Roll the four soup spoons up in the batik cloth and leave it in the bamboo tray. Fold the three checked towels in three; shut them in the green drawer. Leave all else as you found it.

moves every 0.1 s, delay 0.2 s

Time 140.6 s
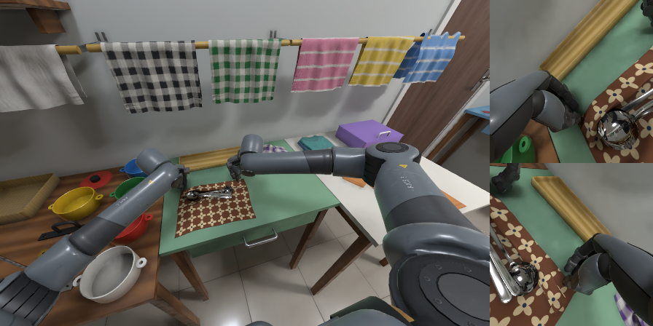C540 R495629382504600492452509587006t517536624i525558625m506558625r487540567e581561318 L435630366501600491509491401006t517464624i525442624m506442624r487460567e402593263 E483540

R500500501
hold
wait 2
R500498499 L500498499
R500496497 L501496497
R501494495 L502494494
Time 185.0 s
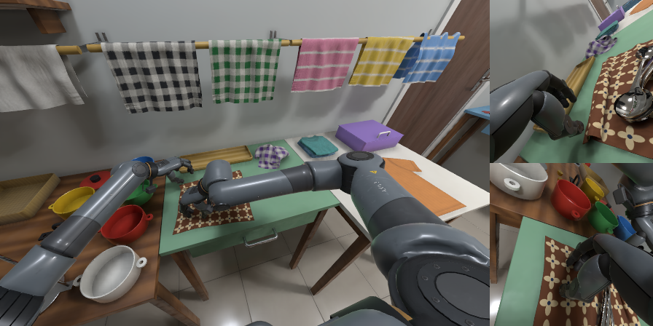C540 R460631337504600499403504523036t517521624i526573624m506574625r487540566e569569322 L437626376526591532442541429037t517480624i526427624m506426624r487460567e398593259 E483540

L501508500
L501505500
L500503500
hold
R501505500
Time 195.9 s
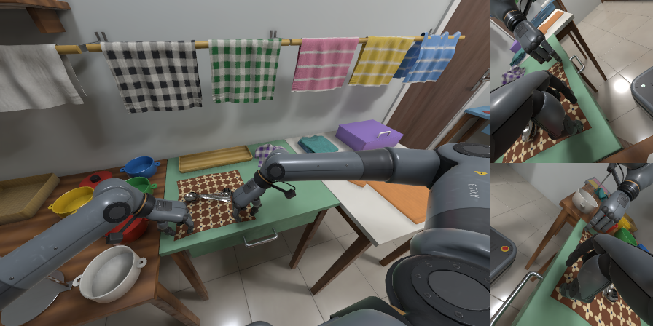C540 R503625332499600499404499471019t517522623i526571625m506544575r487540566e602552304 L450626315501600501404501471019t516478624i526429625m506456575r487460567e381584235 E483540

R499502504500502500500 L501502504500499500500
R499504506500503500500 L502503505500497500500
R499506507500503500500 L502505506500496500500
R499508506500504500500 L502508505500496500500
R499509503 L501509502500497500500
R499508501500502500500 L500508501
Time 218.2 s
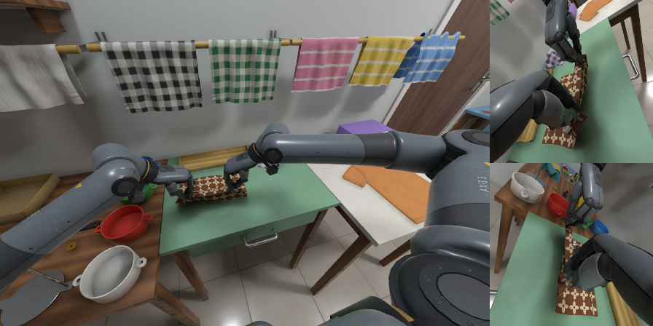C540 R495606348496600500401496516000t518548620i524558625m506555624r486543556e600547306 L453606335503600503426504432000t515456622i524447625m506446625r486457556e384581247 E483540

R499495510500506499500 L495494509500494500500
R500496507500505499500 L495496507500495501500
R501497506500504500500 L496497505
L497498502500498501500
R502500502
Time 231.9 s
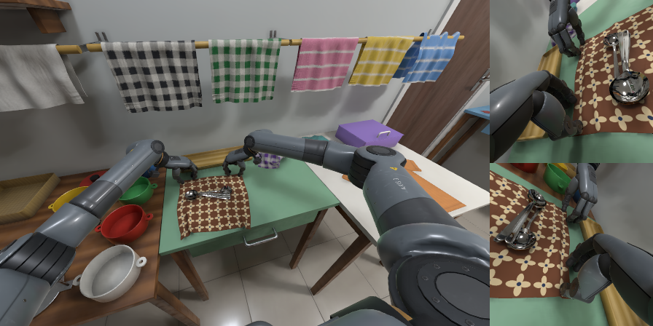C540 R492630389494600502403494523031t516523623i526570624m506571625r487541567e576564321 L438631377504600504420506440033t517478623i526429624m506429625r487460566e407581276 E483540

Rt501500501
hold
Rt501502500i500499500m500498500 Lt500497500i500502500m500502500
R498506500t501503499r500500499 L501505501t500496499i500501500
R497506499t501509498i500496500m500495499r500500498 L502505501t501489498i500504499m500505498r500500498
R496506499t502518495i499492498m500492497r500500497 L503505501t502480495i499509498m500509497r500500497
R497505499t503527491i499487496m500487495r500500497 L503505501t502479494i499510498m500510497r500500497
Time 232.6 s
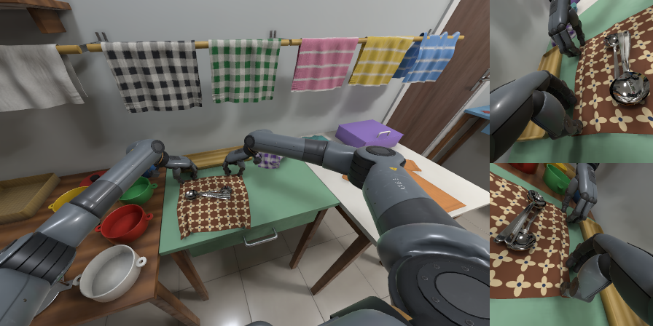C540 R491630389494600502403494523028t517525623i526570624m506569625r487541567e576564321 L438631377505600504420506440029t516476623i526430624m506431625r487460566e407581276 E483540

R497504500t504530487i499484495m500485494r500500497 L504504501t503476491i499513497m500512496r500500497
R497501500t502519492r500500497 L503502501t503479491i499513496m500512496r500500497
R498502499t501511496i499490498m500494499r500500497 L501503500t502488495i499510497m500507497r500500497
Rt501507498i499491498m500495499r500500497 Lt501493498i499508498m500504500r500500497
R499504500t500502500i499493499m500497500r500500497 L500504500t500499500i500506499m500501501
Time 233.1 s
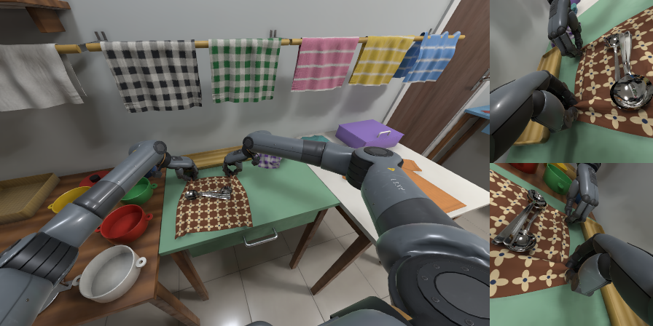C540 R490631388494600501403493523000t519547617i525561623m506556621r487541562e575565321 L440632378505600504420507440000t518454618i525440623m506445620r487460561e408582276 E483540

Rt500499501i500495499m500499500 L500505500t500502502i500504500m500500502r500499497
R500505500t499496503i500497500m500500501r500501498 Lt499504502i500503500m500499501
Rt499495503i500498500m500501501 Lt499505502i500502500m500498501
Rt499495502i500499500r500501499 Lt499504502r500498500
R501506500t499495502m500501501r500501501 Lt500504502i500500501r500499501
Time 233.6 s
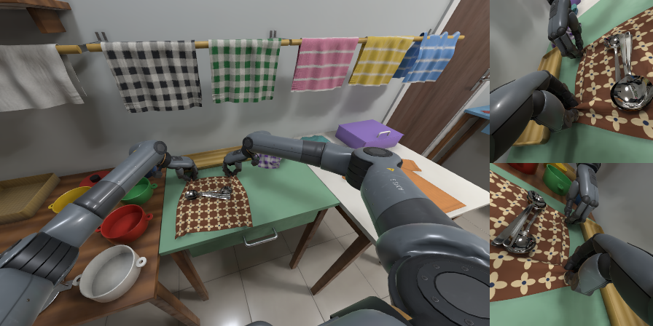C540 R489631388493600502403493523000t518543620i525559623m506556623r487541558e575565321 L440632378506600505420507440000t518458620i525441623m506444623r487459557e408582276 E483540

Rt499494502r500500502 Lt500505502i500499501m500499501r500500503
Ri500501501m500501501r500499503 Lm500499501r500501503
Rt499495502i500500501r500499504 Lt500503501r500501504
Rt500503499i500496499m500496498r500499502 Lt500495499i500504499m500504499r500501502
R501505500t501512495i499492497m500491496 L499505500t501486495i499508497m500509496r500500499
Rt502517493i499489496m500490495r500501498 Lt502482492i499511496m500510495
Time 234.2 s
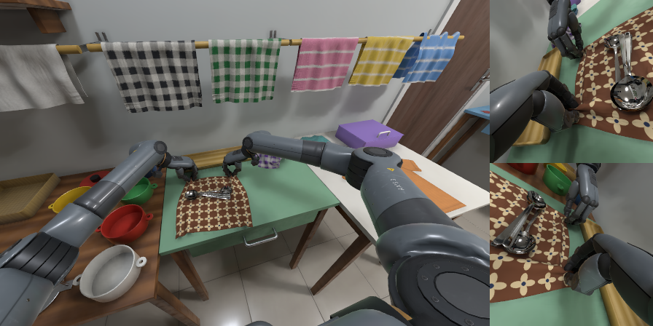C540 R489631388493600502403493523000t518542621i525558624m506558624r487541561e575565321 L440631378505600505420507440001t517460621i524442624m506442624r487459561e408582276 E483540

R501504501r500500497 L499504500t503482492m500508496r500500497
Rr500501497 Lr500499497
Rt502516493i499489496m500492496r500501497 Li499511496
Li499512496m500507497
Ri499488496 Lt503482492r500499499
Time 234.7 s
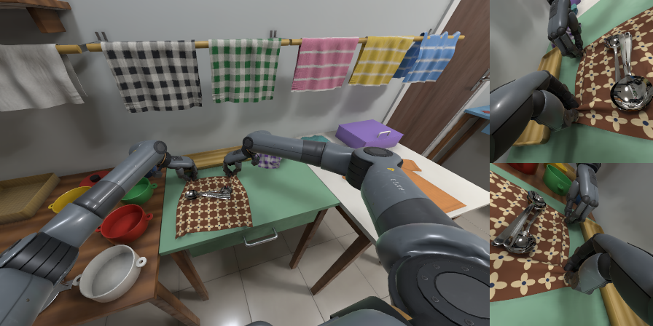C540 R490631388493600502403493523000t518544621i524558624m506555623r487542558e575565321 L440631378506600505420507440000t517457621i524443624m506447622r487458558e408582276 E483540

Rt502517493 L499504500m500508496
Rm500492496 Lt503481492
Rt502517492m500491496 Li499512495
R500504500 L499504500
Rt502517492i499487495 Li499513495
hold
R500503500 L499503500m500508496
R500501500 L499501500
R500499500 L500499500
R500496500 L500496500
R500494500 L500494500t503481491
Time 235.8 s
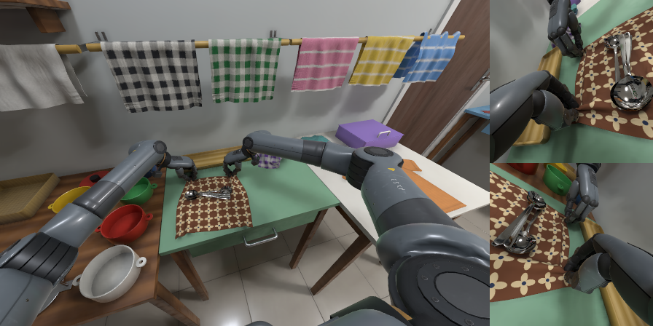C540 R490630388493600502403493523000t518544621i524558624m506554623r486542557e575565321 L440631377505600504420507440000t517457622i524443624m506448623r486457557e408582276 E483540

R500494500t502518492 L500494500
hold
hold
Rm500491496
hold
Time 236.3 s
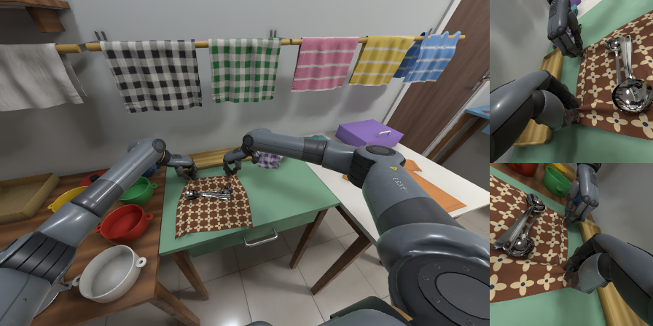C540 R490628388494600501403493523000t518544621i524558624m506554623r486542557e576564320 L440629377505600504420507440000t517457622i524443624m506448622r486457557e407581276 E483540

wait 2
Rm500491495
hold
R499500502
R498500505 L500500501
R497499508 L499500502500499500500
R495499512500499500500 L498499503500498500500
R494497512502498500500 L498497501501498500500
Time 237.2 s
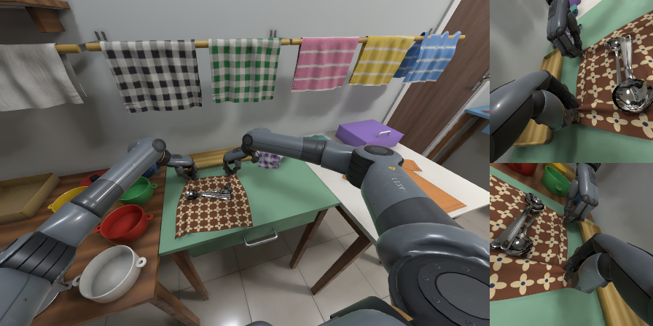C540 R489628389494600501403493523000t518544621i524558624m506554623r486542557e574564321 L440629378505600504420507440000t517457622i524443624m506448622r486457557e408581276 E483540

R494494508503498501500 L498494499503497501500
R496489503504499501500 L498491497504496501500
R497486497505500501500 L501488494505497501500
R498485494506501502500 L502486492505497501500
R499486493505501502500e515490496 L502486491505497501500
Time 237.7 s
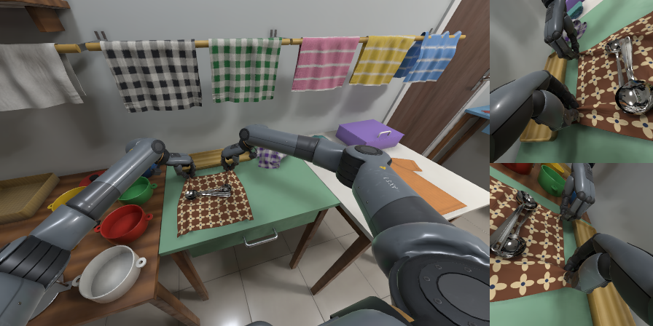C540 R487626393493600505402492520000t518544621i524558624m506554623r486542557e570565322 L439627378504600508423508436000t517457622i524443624m506448622r486457557e405582273 E483540

R500487492505500502500e513489497 L502486491505498501500
R500487491505500502500 L502487490505498501500
R501489489505501502500 L502488490506497501500
R501490488505501502500 L502490488506497501500
R501490487505501502500 L503490487505498501500
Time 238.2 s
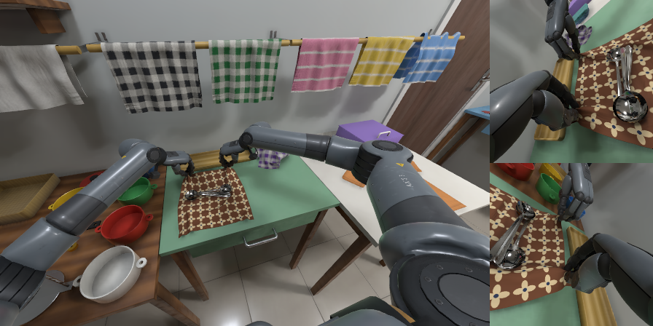C540 R486619390490598515403487520000t518544621i524558624m506553623r486542557e578560320 L440620374501598518426513434000t517457621i524443624m506448622r486457557e398584266 E483540

R502491486505500502500 L503491487505498501500
R502493486506500502500 L503492486505498501500
R502494485505501502500 L503493486506498501500
R503495484505501502500 L504495485506498501500
R504497484506500502500 L504498485505499501500
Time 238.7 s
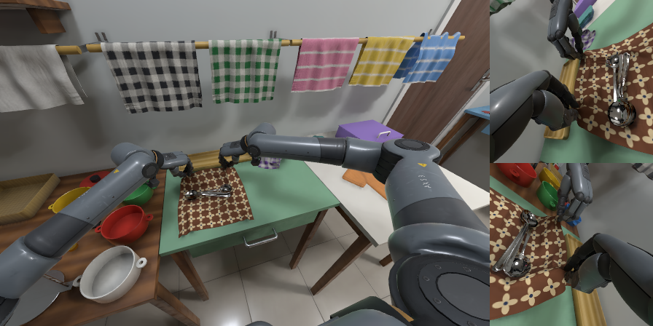C540 R486614384487596525404481520000t518544621i524558624m506553623r486542557e587557316 L441615367498596528429518432000t517457621i524443624m506449622r486457557e392586257 E483540

R504499484506500502500 L504500485505499502500
R504501484505500502500 L504502485505499502500
R503503484505500502500 L505503485505500501500
R504504484505500502500 L504504486505500501500
R504505485504500501500 L503505487505500502500
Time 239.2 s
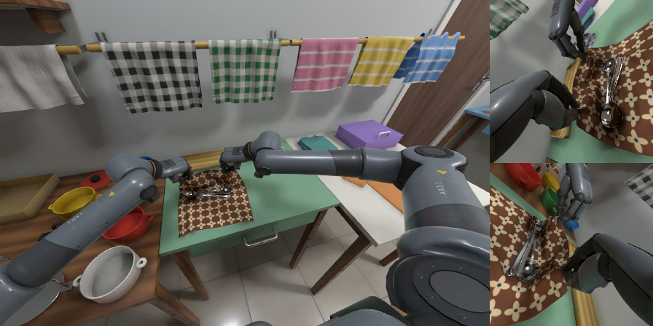C540 R488613375484592535405476518000t518544621i524558624m506553623r486542557e595559311 L443613359494592538430523432000t517457621i524443624m506449622r486457557e389590248 E483540

R504505488504500501500 L503506489504500501500
R503505490503500501500 L503506491503500501500
R502504493502500501500 L502504494
R501503496 L501503496501500500500
hold
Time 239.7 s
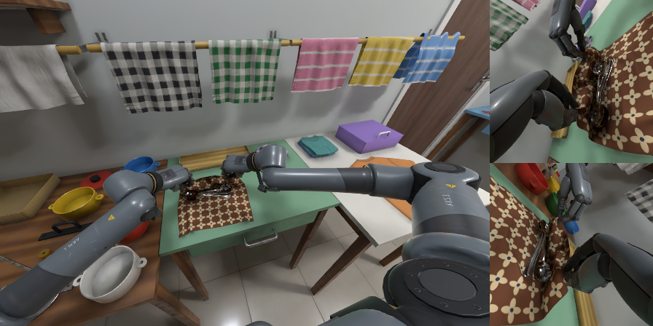C540 R490615368482589542405473516000t518544621i524558624m506553623r486542557e600565305 L445616353492589545430527434000t517457621i524443624m506449622r486457557e389595240 E483540

hold
hold
hold
hold
hold
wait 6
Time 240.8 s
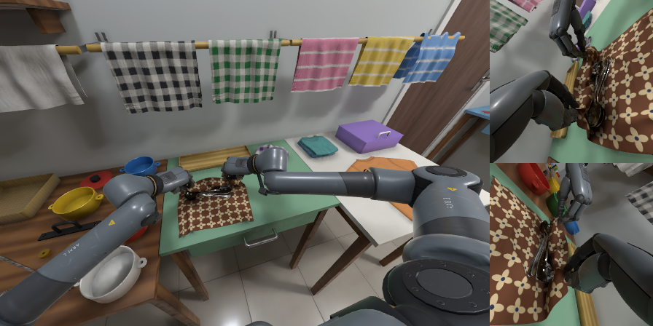C540 R490616367481588543405473516000t518544621i524558624m506553623r486542557e601566304 L445616352492588546430528434000t517457621i524443624m506449622r486457557e389596239 E483540

hold
hold
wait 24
R501501499501502501500 L500501499501499500500
R502501499502504503500 L499501498503497499500
R503503498503505504500e506517490 L499502497504495498500
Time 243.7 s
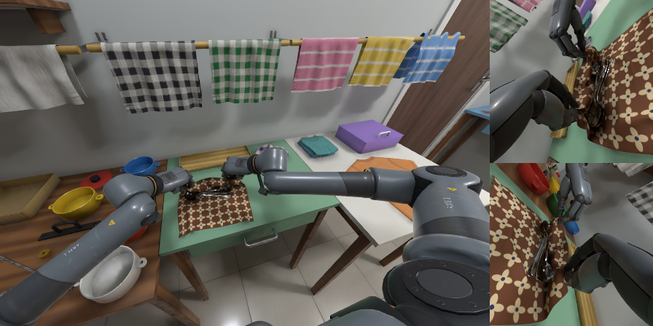C540 R490616367481588543405472516000t518544621i524558624m506553623r486542557e601566304 L445616352492588546430528434000t517457621i524443624m506449622r486457557e389596239 E483540

R504503498503506505500 L499503497505494498500
R504504498504507505500 L499504496506493498500
R505503498504508505500 L499504496506493498500
R504503498503506504500 L499503497505495498500
R503502499502504503500 L499501499503497499500
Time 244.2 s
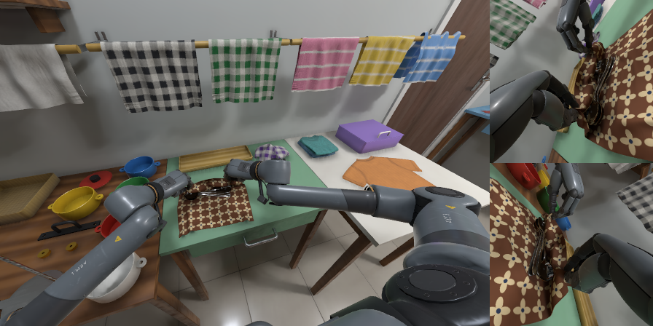C540 R492617366480584550410464524000t518544621i524558624m506553622r486542557e603576299 L445618350490584553438536430000t517457621i524443624m506449622r486457557e393602233 E483540

L500501500501498500500
hold
hold
hold
hold
